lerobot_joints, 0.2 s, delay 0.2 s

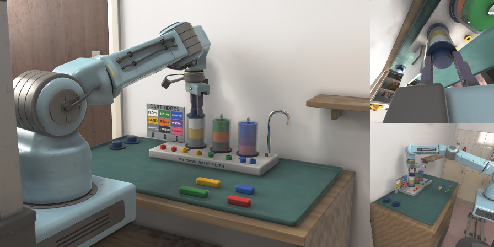R joints 11 75 64 46 148 -98 -83, 756 83 157, 1 -1 -100, -61 -79 0, 37. Torso joints 538. Base. Camera -558 -664 445, 84 50 -22, 51 -86 0
{"j1.pos": 11.4, "j2.pos": 75.4, "j3.pos": 63.6, "j4.pos": 46.3, "j5.pos": 148.4, "j6.pos": -98.3, "j7.pos": -82.7, "grip.pos": 51, "t1.pos": 538.1, "forward.pos": 0.0, "left.pos": 0.0, "turn_left.pos": 0.0}

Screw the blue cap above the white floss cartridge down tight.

{"j1.pos": 11.4, "j2.pos": 75.5, "j3.pos": 63.7, "j4.pos": 46.3, "j5.pos": 148.7, "j6.pos": -98.5, "j7.pos": -82.6, "grip.pos": 73, "t1.pos": 538.1, "forward.pos": 0.0, "left.pos": -0.1, "turn_left.pos": 0.0}
